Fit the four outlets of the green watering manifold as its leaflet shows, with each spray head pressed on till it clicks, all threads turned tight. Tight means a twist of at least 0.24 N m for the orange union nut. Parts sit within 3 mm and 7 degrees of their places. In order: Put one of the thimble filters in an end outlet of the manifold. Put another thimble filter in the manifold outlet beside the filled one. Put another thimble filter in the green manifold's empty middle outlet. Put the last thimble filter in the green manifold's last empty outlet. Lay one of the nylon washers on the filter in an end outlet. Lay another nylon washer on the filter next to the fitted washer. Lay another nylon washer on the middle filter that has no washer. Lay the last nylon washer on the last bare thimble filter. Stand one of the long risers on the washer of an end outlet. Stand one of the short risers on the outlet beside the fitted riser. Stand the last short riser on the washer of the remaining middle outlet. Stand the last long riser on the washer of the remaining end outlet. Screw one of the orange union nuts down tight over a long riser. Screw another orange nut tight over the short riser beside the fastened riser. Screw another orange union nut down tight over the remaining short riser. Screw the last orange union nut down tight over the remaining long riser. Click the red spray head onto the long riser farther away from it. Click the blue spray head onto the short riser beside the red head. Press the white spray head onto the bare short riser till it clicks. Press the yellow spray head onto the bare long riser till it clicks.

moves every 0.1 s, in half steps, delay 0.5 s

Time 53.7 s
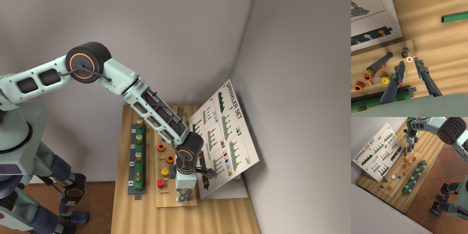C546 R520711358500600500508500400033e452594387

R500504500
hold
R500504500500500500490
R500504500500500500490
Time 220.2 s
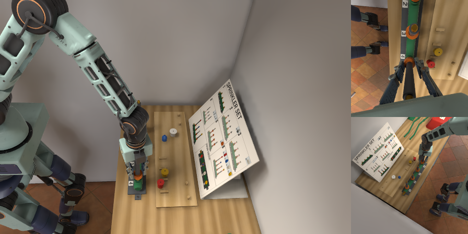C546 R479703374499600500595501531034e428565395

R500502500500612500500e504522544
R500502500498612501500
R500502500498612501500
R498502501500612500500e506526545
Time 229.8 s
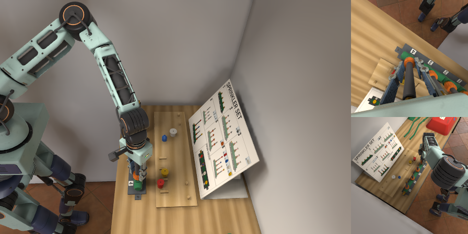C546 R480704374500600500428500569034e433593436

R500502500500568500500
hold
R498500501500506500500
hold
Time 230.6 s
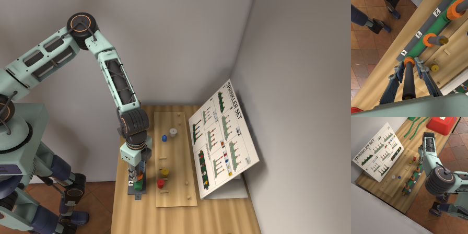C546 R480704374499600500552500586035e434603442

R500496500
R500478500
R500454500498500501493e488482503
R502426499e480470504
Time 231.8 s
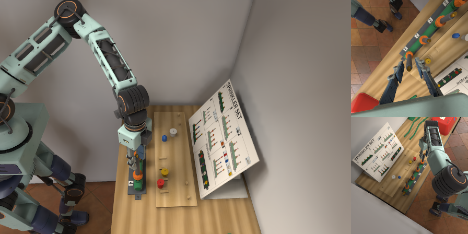C546 R480680374500600500545500589039e427593442

R518490497502396499500
R519496498500396500500
R519502498500398500500
R517508499502398499500e500478465
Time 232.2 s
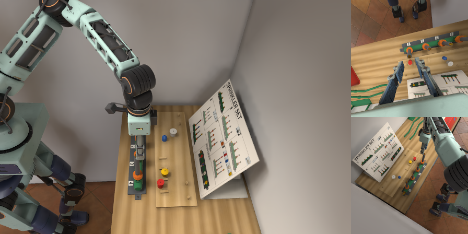C546 R483665374499600500479500598039e423580435

R516512497502398499500
R519516498500398500500
R519520498500398500500
R517524499502396499500e510492467
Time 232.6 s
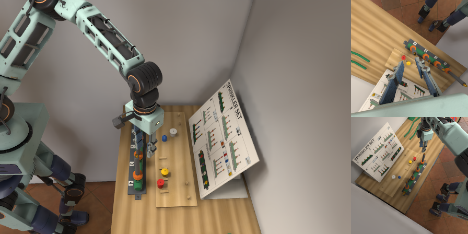C546 R487664373499600500416499554039e421572427

R517526499502398499500
R516532497500398500500
R519538498502398499500
R519544498502398499500
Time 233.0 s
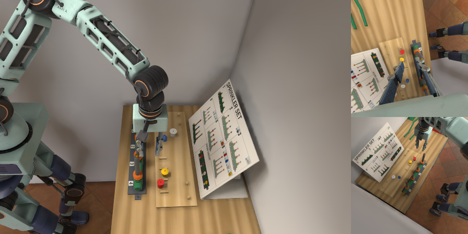C546 R491667373499600500402499480039e422568419

R519548498502398499500e523510473
R517556499500398500500e526516476
R516568497499398498500e532520473
R516584497501408497500e538528473
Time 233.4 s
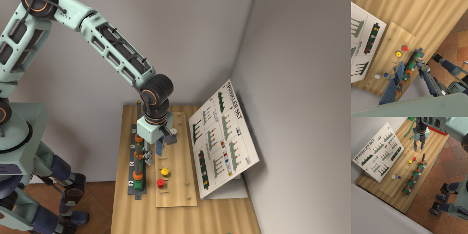C546 R496675372499600500452499412039e426567409

R513594499502420499500
R509588501500448500500
R504572500499476498500
R500546500501492497500
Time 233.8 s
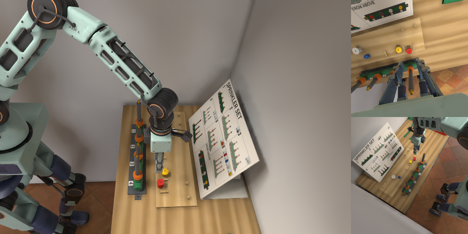C546 R499685372499600500519500402039e431570405

R499526498
R500512500
hold
hold
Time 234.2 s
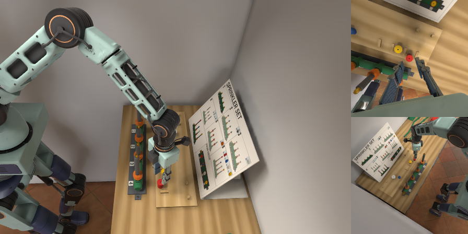C546 R502704372498600500563501423039e440577399

R500500500
hold
hold
R500514500
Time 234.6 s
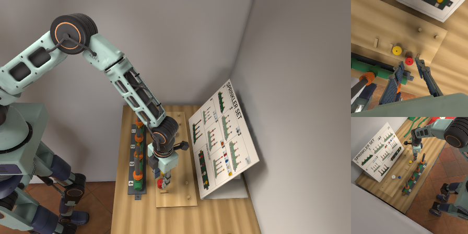C546 R502710372499600500565501424039e443580398

R500528500
R500528500
R500518500
R500510500
R500506500
hold
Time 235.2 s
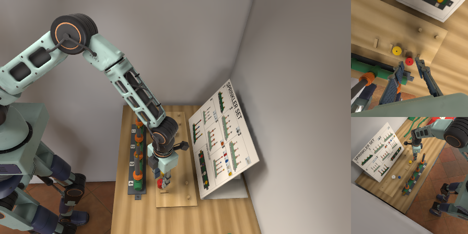C546 R501711372499600500564500424039e443581398

hold
R500500500500500500461
hold
hold
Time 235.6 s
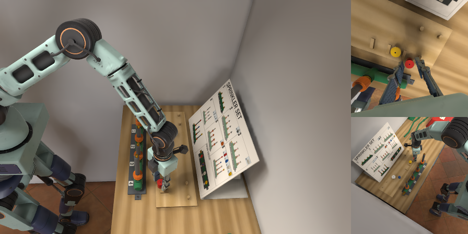C546 R501715372499600500565501424039e445584397

hold
hold
hold
hold
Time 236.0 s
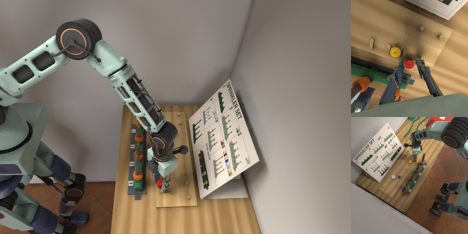C546 R501716372499600500565501424036e445584397

hold
R500482500
R498462505
R491444524
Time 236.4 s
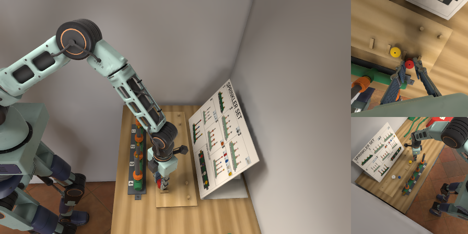C546 R501716372499600500565501424026e445584397

R482436545e457458536
R473430564
R470428576
R469430581
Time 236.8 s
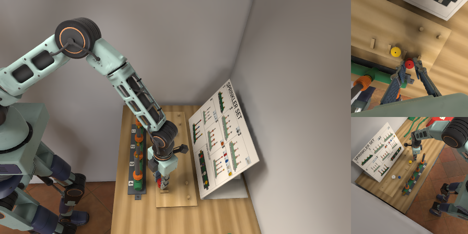C546 R502713372500600500564500424026e444583397

R468434581
R466436582
R467436584
R467438586
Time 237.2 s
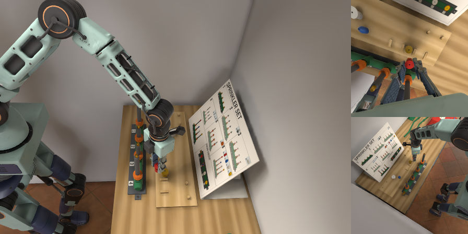C546 R497699383500600500564500424026e435574403

R467440586e443476520
R466442589
R465444591
R463448592
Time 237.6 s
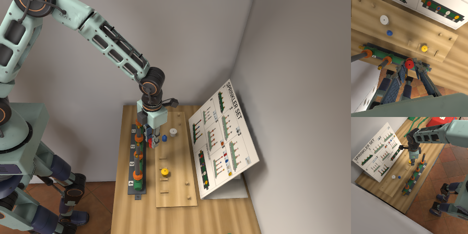C546 R489682403500600500564500424026e418562411

R464454589
R469472579
R475492563
R487508536
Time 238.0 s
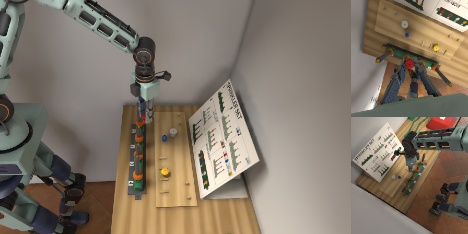C546 R483671420500600500564500424026e408558414

R497514512
R501512502
R500508500
hold
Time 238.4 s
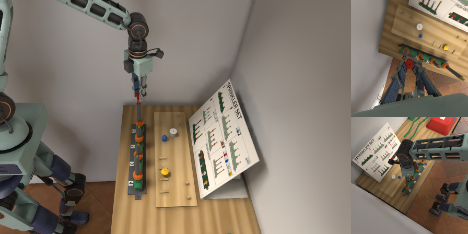C546 R476663438500600500565500424026e400555416

hold
hold
R500508500
R499514498
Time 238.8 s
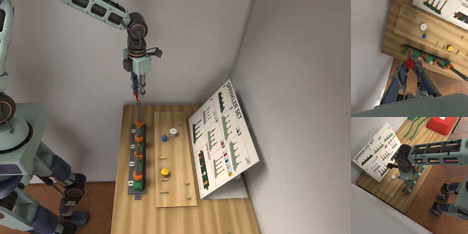C546 R475665441499600500564501424026e400556418

R499518498
R500518500
R502516499
R502520499
R502522499e504508514
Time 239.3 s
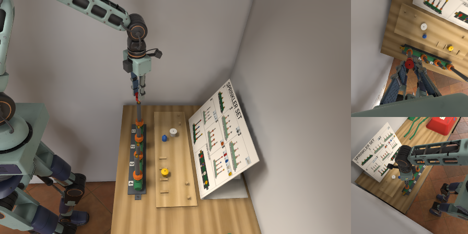C546 R475666441499600500565500424026e400556418

R502526499
hold
hold
R500512500
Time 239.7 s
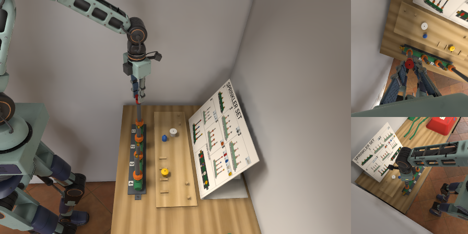C546 R474669441499600500565501424026e401557419

R502504499
R502500499
R502498499
hold
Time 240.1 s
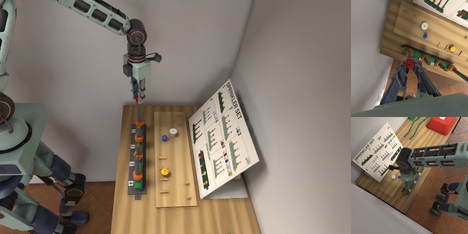C546 R474670441499600501565501424026e402557420

hold
R502498499500500500513
R502496499500500500509
R502478499
R506458498499502498500
R522456490499512498500
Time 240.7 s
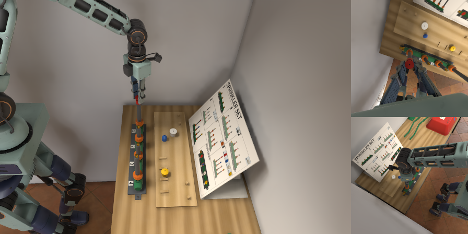C546 R474670441499600500565501424026e401557420

R541472484500520500500
R564510477499530503500
R579540470499536503500
R581566470500536500500
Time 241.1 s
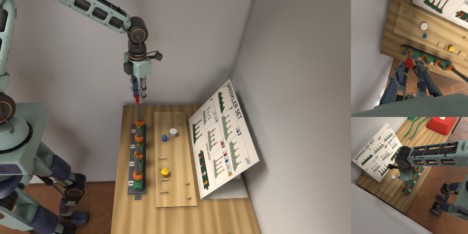C546 R475667441499600500564501423035e401557419

R571580472501532497500
R558590477501528497500e564558527
R547596484501522497500
R533604490499514498500
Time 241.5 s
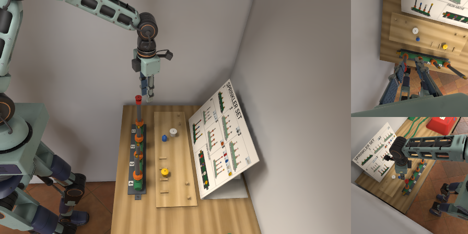C546 R486664437499600500550500413035e405559420

R518606492499508498500
R507598497501504497500
R500580500
R498552501
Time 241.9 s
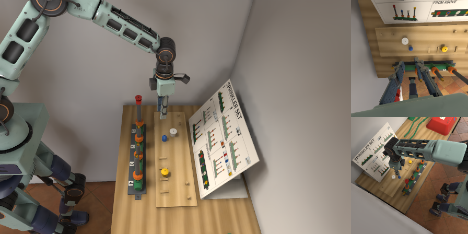C546 R500682431498600500528500404035e421571426

R498528501
R500512500
R500506500
hold
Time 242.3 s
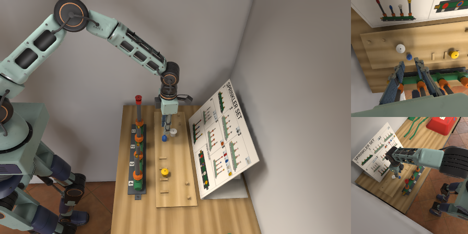C546 R504703430499600500523500403035e431583429

hold
hold
R499510503
R499522503e504516509
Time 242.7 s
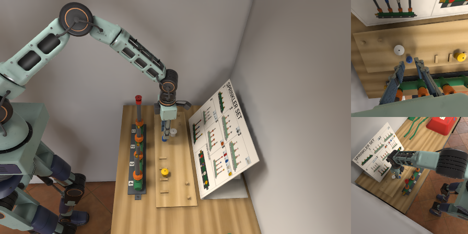C546 R504709430500600500523500403035e434587429

R498530501
R500528500
R500520500
R500512500
R500506500
